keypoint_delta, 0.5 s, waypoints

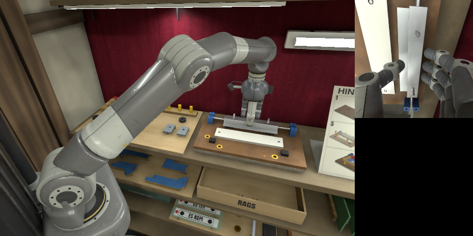R 286 502 756, 1 100 0, 33 -1 94, 37, tips 0 -31 176, 30 29 178, 0 29 178, -30 29 178. Camera 582, -3 54 84, 100 5 0

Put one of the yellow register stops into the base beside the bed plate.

R451464486495499494498500503t500499500i500500500m500500500r500500500
